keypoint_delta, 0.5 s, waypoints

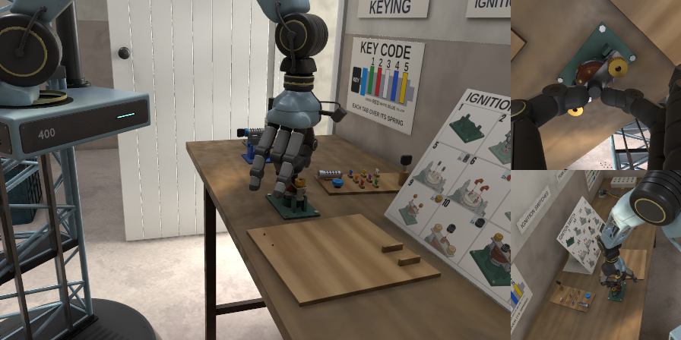R 88 298 841, -1 100 0, -57 -1 -82, 12, tips 0 -20 158, 30 102 174, 0 15 161, -30 95 176. Camera 376, 1 33 94, 100 -3 0

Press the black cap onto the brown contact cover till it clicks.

R500508500493499490507500510t500514493i500508495m500477486r500504498
